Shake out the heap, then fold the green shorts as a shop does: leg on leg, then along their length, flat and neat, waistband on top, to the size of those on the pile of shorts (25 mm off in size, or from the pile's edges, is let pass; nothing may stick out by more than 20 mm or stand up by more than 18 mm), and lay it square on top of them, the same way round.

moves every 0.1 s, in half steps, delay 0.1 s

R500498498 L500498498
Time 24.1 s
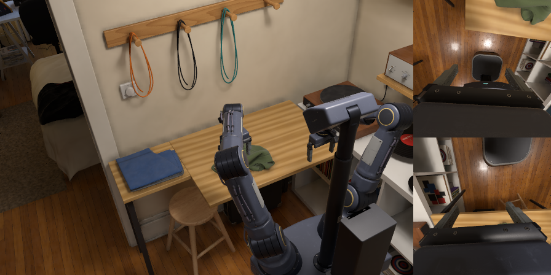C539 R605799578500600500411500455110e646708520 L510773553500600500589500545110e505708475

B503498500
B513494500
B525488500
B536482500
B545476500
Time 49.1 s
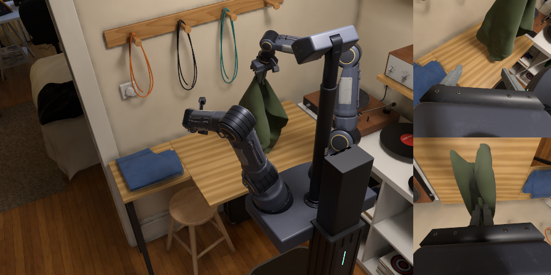C539 R544731641486595528411500455005e623683590 L491757589533566567590498457091e512683492

R498444508 L528502490510516498500
R498460504504500502500 L522500492506512498500
R500478502 L512500496504506500500
hold
L502498498
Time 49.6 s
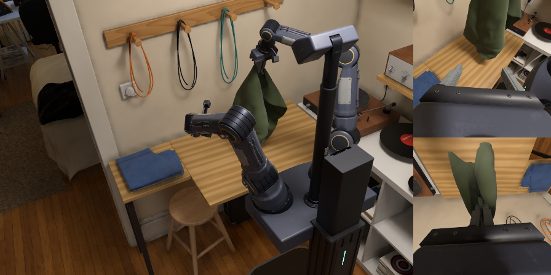C539 R544722642484594530411500455005e622683590 L495757588539562568586501449091e512683492

hold
hold
hold
hold
hold
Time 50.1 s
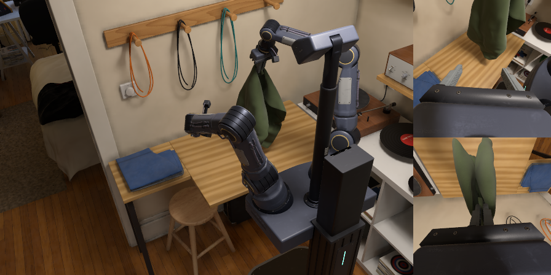C539 R544722642484594530411500455005e622683590 L495757588539562568586500450091e512683492

hold
hold
hold
hold
hold
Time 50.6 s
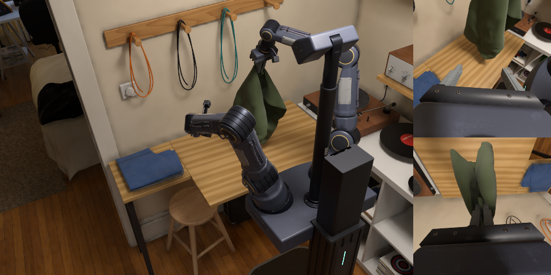C539 R544722642484594530411500455005e622683590 L495757588539562568586500450091e512683492

hold
hold
hold
hold
hold
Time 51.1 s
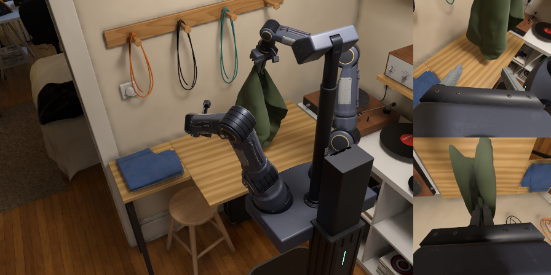C539 R544722642484594530411500455005e622683590 L495757588539562568586500450091e512683492

hold
hold
hold
hold
hold
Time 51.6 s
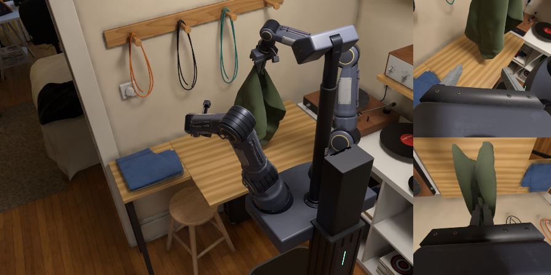C539 R544722642484594530411500455005e622683590 L495757588539562568586500450091e512683492

hold
hold
hold
hold
hold
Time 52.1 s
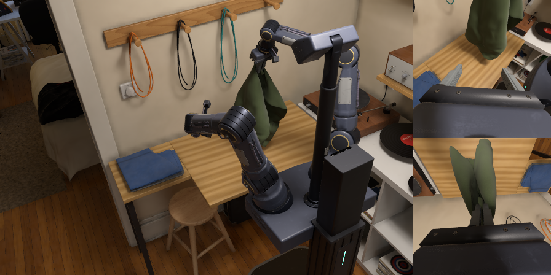C539 R544722642484594530411500455005e622683590 L495757588539562568586500450091e512683492

hold
hold
hold
hold
hold
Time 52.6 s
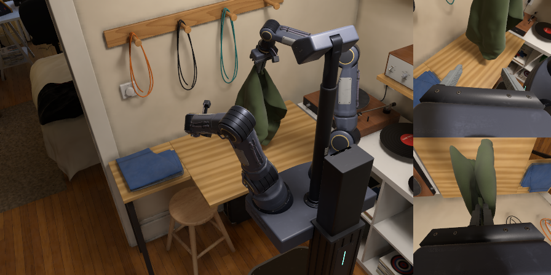C539 R544722642484594530411500455005e622683590 L495757588539562568586500450091e512683492

hold
hold
hold
hold
hold
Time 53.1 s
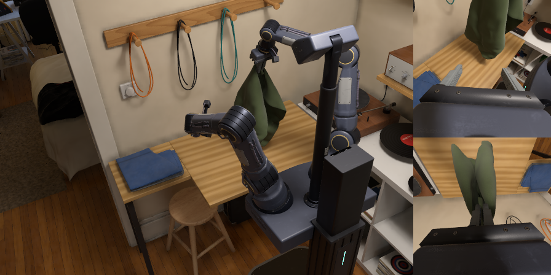C539 R544722642484594530411500455005e622683590 L495757588539562568586500450091e512683492

hold
hold
hold
hold
hold
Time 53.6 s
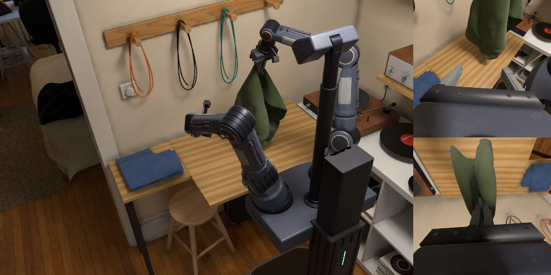C539 R544722642484594530411500455005e622683590 L495757588539562568586500450091e512683492

hold
hold
hold
hold
hold
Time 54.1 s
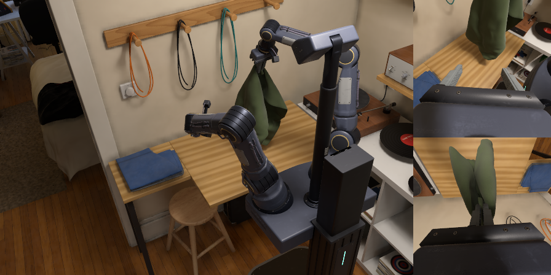C539 R544722642484594530411500455005e622683590 L495757588539562568586500450091e512683492

hold
hold
hold
hold
hold
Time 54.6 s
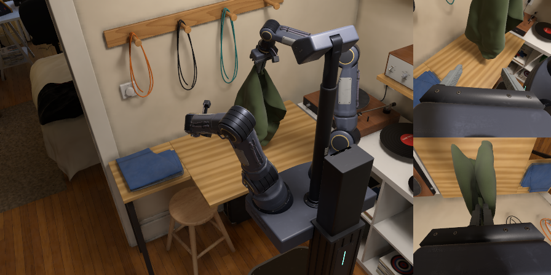C539 R544722642484594530411500455005e622683590 L495757588539562568586500450091e512683492

hold
hold
hold
hold
hold
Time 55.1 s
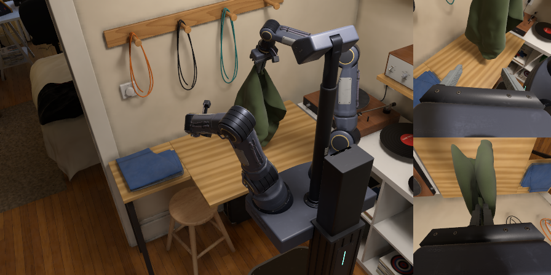C539 R544722642484594530411500455005e622683590 L495757588539562568586500450091e512683492

hold
hold
hold
hold
hold
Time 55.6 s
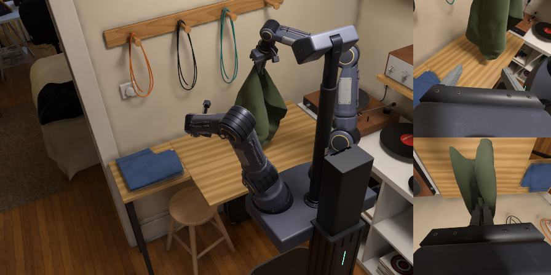C539 R544722642484594530411500455005e622683590 L495757588539562568586500450091e512683492

hold
hold
hold
hold
hold
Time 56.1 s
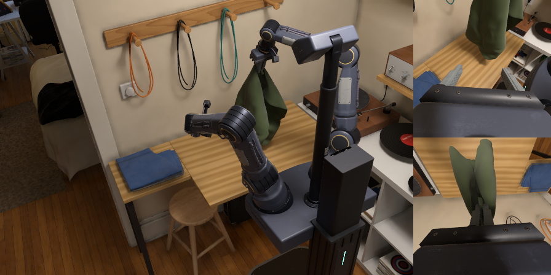C539 R544722642484594530411500455005e622683590 L495757588539562568586500450091e512683492

hold
hold
hold
hold
hold
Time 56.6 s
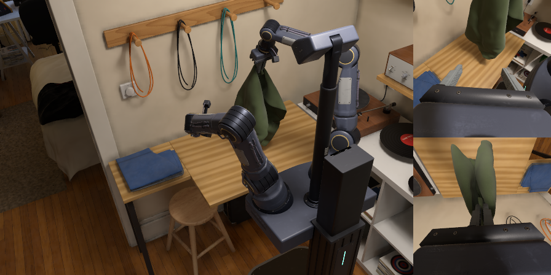C539 R544722642484594530411500455005e622683590 L495757588539562568586500450091e512683492

hold
hold
hold
hold
hold
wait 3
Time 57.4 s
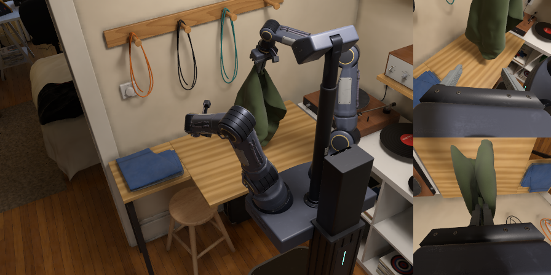C539 R544722642484594530411500455005e622683590 L495757588539562568586500450091e512683492

hold
hold
hold
hold
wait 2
R502498498500506500500 L502500500500502500500
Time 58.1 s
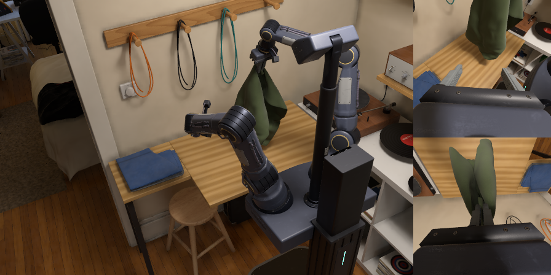C539 R544722642484594530411500455005e622683590 L495757588539562568586500450091e512683492

R502498498500512502500 L502502502500502498497
R504498500498518502500 L500504504502504498500
R506496500496522502500 L500504506504506498500
R504496500496526502500 L502506508504506498500
R504498500496526502500 L502508508502506498497
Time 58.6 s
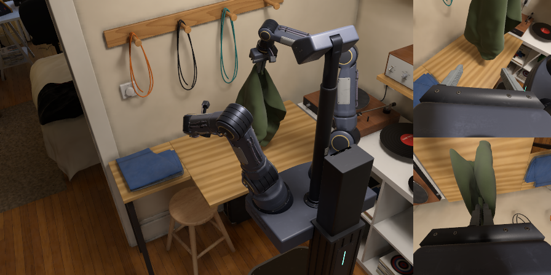C539 R544722642488595530404498471005e620683591 L495759590543560567584500446088e509683496

R506498500494528500500 L500506508502506498500
R504498500494530502500 L500506508504506498500
R504498500496528502500 L500506508504508498500
R506498500496528502500 L500506508504508498497
R506498500496530500500 L500506508504506498500
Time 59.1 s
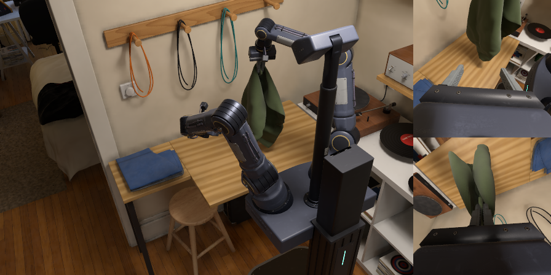C539 R545723643496596527400496499005e616683591 L495761593549557566580500440082e506683503

R504496498496528502500 L502506508502506498500
R504496498496528502500 L500506508502506498500
R506498500494528502500 L500506508504506496497
R506498500494530502500 L500506508504508496500
R504498500496528502500 L500506508502508498500
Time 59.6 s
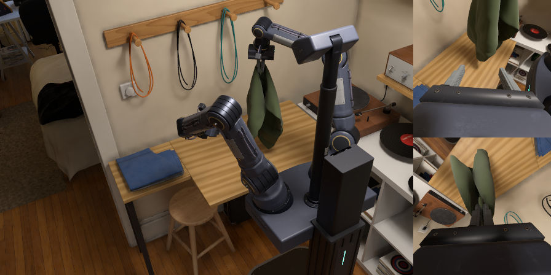C539 R545722643501597522404495526005e612684592 L494763595555554564576499435079e502683509

R504498498496528500500 L502506506502506498500
R504498498496528500500 L502506506504506498497
R504498498496530502500 L500506508504508498500
R504498498494530502500 L500506508504508498500
R504498500494528502500 L502506508504506498500
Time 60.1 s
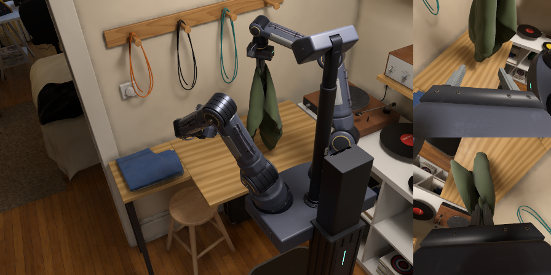C539 R546723643505598517413496548005e608685593 L494765597560551562572500431076e498684515

R506498500496528502500 L502506508502506498497
R506498498496528500500 L500506508502506498500
R504496498496528500500 L500506508504506498500
R502498500494528502500 L500506508504506498500
R504498500494530502500 L500506508502508496500
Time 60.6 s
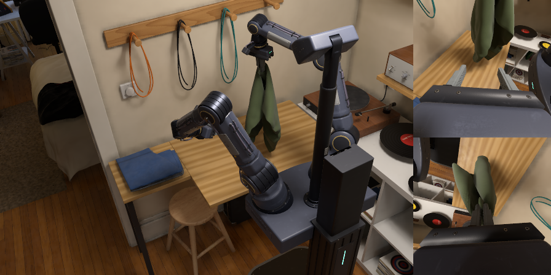C539 R546723644507599510430498571005e604687595 L493767600565548559567500426073e494686521

R506498500496528500500 L502506506502508496500
R504496498496524500500 L502506506504506498497
R504496496498518502500 L502504504
R504498498498514502500 L502502504502502500500
R504498498498508500500 L502500502500502500500
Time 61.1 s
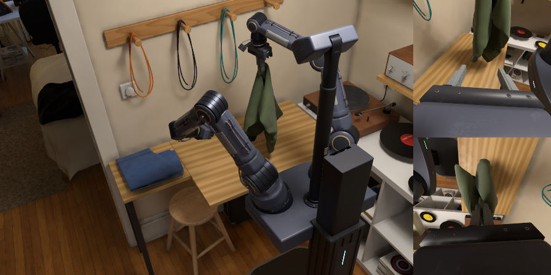C539 R546723644508600506443500582005e602687596 L493769602568546557564500423070e492688525

hold
hold
hold
hold
L502498498
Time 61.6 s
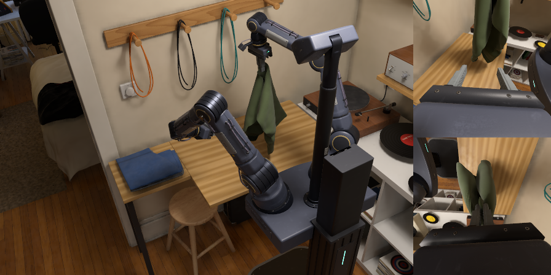C539 R546723644508600505444500583005e602688596 L493769602568546557564500423070e491688526

hold
hold
hold
hold
hold
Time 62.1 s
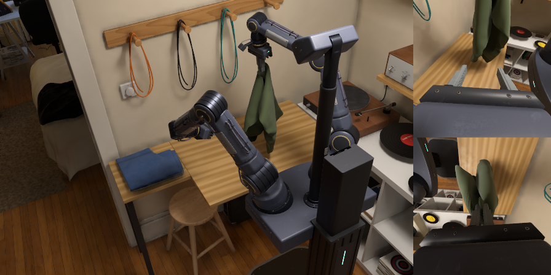C539 R546723644508600505444500583005e602688596 L493769602568546557564500423070e491688525

hold
hold
hold
hold
hold
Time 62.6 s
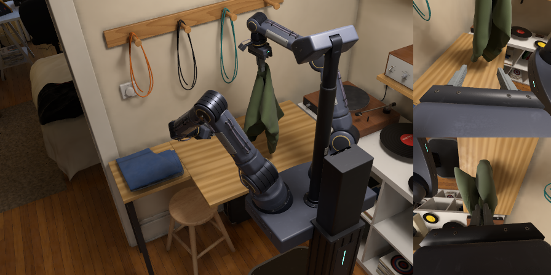C539 R546723644508600505444500583005e602688596 L493769602568546557564500423070e491688525

hold
hold
hold
hold
hold
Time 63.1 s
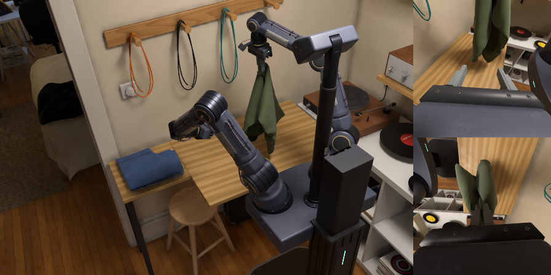C539 R546723644508600505444500583005e602688596 L493769602568546557564500423070e491688525

hold
hold
hold
hold
hold
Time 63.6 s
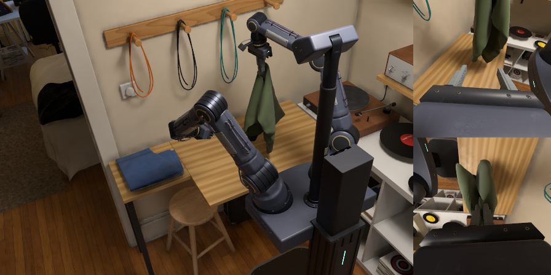C539 R546723644508600505444500583005e602688596 L493769602568546557564500423070e491688525

hold
hold
hold
hold
hold
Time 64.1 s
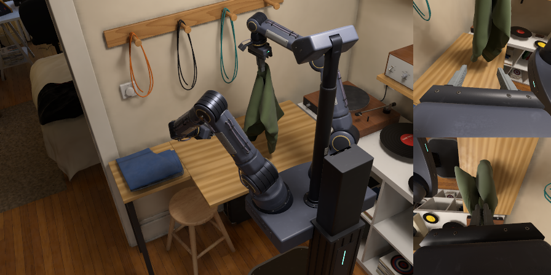C539 R546723644508600505444500583005e602688596 L493769602568546557564500423070e491688525

hold
hold
hold
hold
hold
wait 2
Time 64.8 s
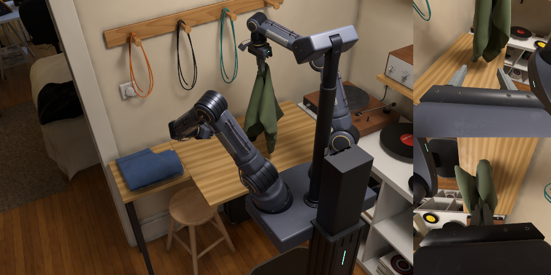C539 R546723644508600505444500583005e602688596 L493769602568546557564500423070e491688525

hold
hold
hold
hold
hold
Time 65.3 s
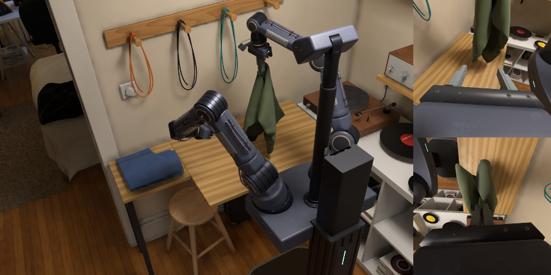C539 R546723644508600505444500583005e602688596 L493769602568546557564500423070e491688525

hold
hold
hold
hold
hold
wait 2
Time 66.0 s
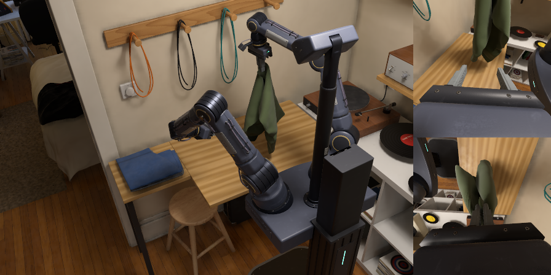C539 R546723644508600505444500583005e602688596 L493769602568546557564500423070e491688525

hold
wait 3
L506500498498498494500
L510500498494496488497
L516502500488494480500
L520502500486494476500
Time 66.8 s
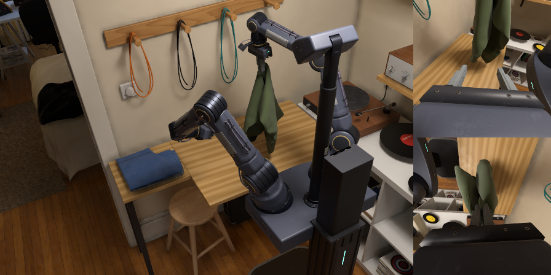C539 R546723644508600505444500583005e602688596 L494769602570543557565494424070e491689527

L522504500484492472500
L522504500482490470500
L524504500482490468500
L524504500482490468496
L522504500482492470500
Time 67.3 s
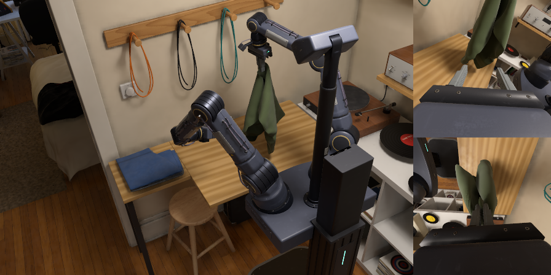C539 R546723644508600505444500583005e602688596 L499770602576532557565464433063e488691531

L520502502482492470500
L520502502484490470500
L522504502484490470497
L522504500482490470500
L520502502482490468500
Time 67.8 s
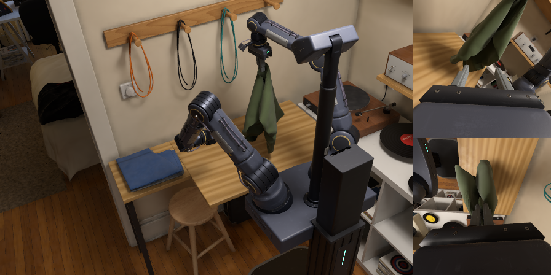C539 R546723644508600505444500583005e602688596 L505772603578520559556437447060e485694535

L520502502482490468500
L520502502482492470496
L520502502482492470500
L518504504482490470500
L518504504482490468500
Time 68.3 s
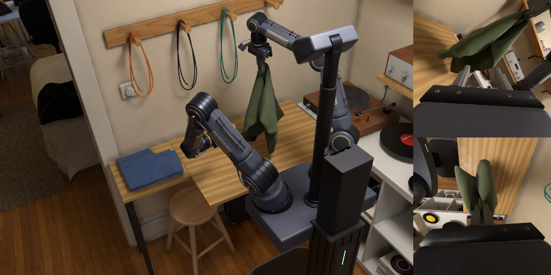C539 R546723644508600505444500583005e602688596 L510773604576506564536413466056e482698538

L518502502484490468497e494514522
L518502504482490470500
L518502504482492470500
L518502504482490468500
L514504504482490470497
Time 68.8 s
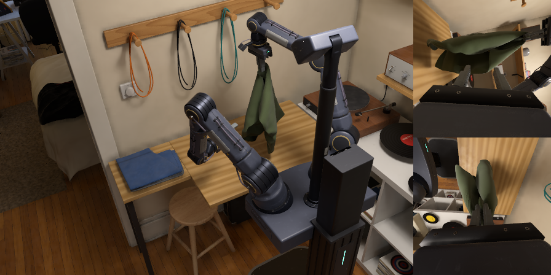C539 R546723644508600505444500583005e602688596 L514774605571497570514403482053e480701543

L516504504482492470500
L516502504484496470500
L518502504486502468500
L518502502488506468500
L518502502488508466500
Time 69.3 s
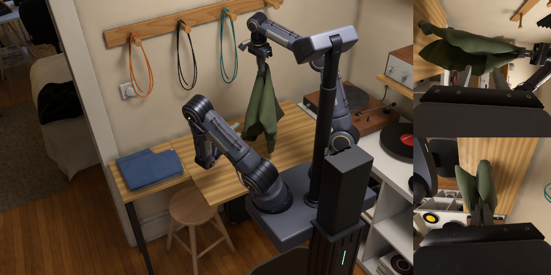C539 R546723644508600505444500583005e602688596 L517775607567488573485401497050e477706548

L518500502488510466497
L518500502490512468500
L518500502490510468500
L518502502488510466496
L518502502488510466500
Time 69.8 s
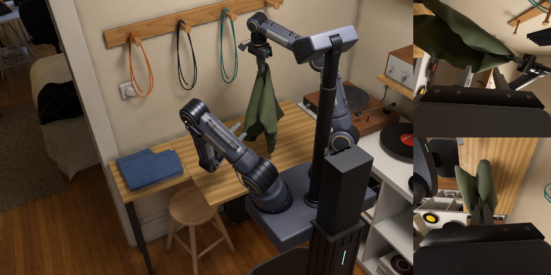C539 R546723644508600505444500583005e602688596 L522775608567474569455411510046e473715554

L516500502488510468500
L516500502488510468500
L516500502490510466500
L516502502490510466496
L514502502488510466500
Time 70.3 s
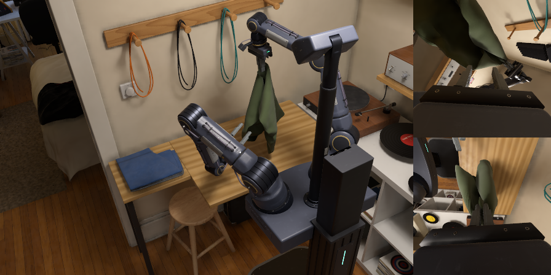C539 R546723644508600505444500583005e602688596 L526776609563460566432431524042e470725560

L514500504488510468500e480542504
L514500504488510466500e478546502
L514500502488510466500e478550500
L514502504488510468500e476552496
L514502504490510468497e476552496
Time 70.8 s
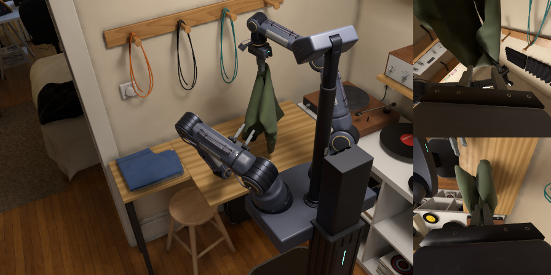C539 R546723644508600505444500583005e602688596 L529776610555449566417459538042e465737560

L512500504490510468500e486550502
L512500504488510468500e492542506
L512502504488510470500e490546500
L512502504490510470500e486548496
L508500502492508476500e492542496
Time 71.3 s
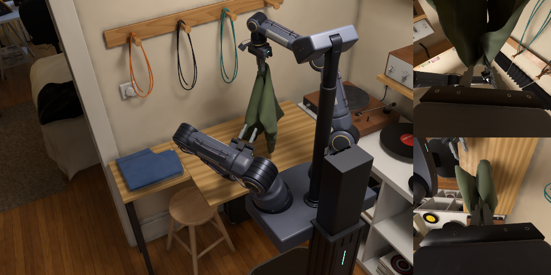C539 R546723644508600505444500583005e602688596 L532777612544440567413492549039e461750560

L506500502494504484500
L504500500498502492500
hold
hold
hold
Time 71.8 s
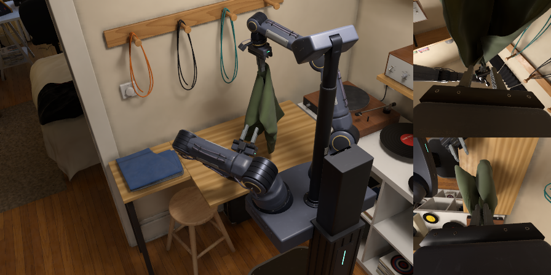C539 R546723644508600505444500583005e602688596 L533777613541438567414500551039e461754561

hold
L508498506
L514498514500500500497
L520496522
L524496526
L528494530
L528492534
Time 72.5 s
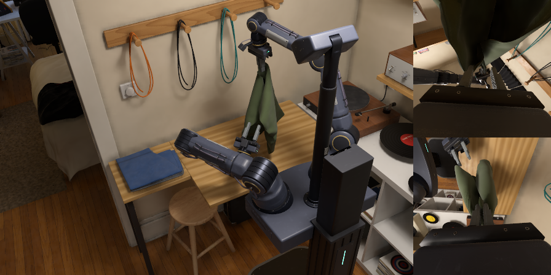C539 R546723644508600505444500583005e602688596 L538776619540438567414500552036e464755565

L528490534
L528488532
L528486532
L528486534
L528482532
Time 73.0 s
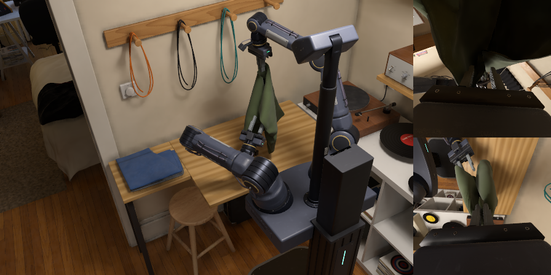C539 R547723644508600505444500583005e602688596 L544774627541438567414500552036e469755571

L526480530
L522474526
L518470522
L514466516
L508464512
